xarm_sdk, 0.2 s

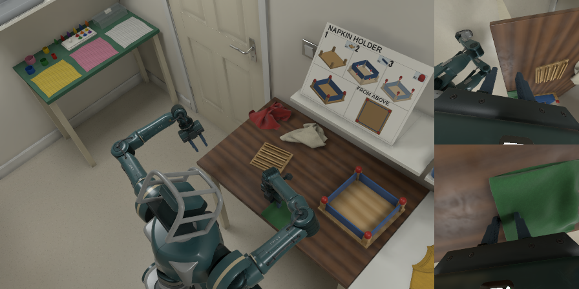R 463 -23 774, 0 -7 -100, 0 -100 7, 32. L 400 386 902, 6 -42 -91, 93 -30 20, 40. Base. Camera -169 -654 2369, 33 53 -78, 73 -67 -14
right.set_servo_cartesian([463.0, -23.1, 773.9, 175.8, -0.2, 0.0])
right.set_gripper_position(248)
left.set_servo_cartesian([399.6, 386.1, 902.4, 167.5, 21.6, 67.4])
left.set_gripper_position(307)
base.move(0.0, 0.0, 0.0)

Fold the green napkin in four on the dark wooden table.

right.set_servo_cartesian([462.8, -25.9, 771.9, 175.6, -0.2, 0.0])
right.set_gripper_position(217)
left.set_servo_cartesian([399.8, 386.0, 902.4, 167.5, 21.6, 67.5])
base.move(0.1, -0.1, 0.0)
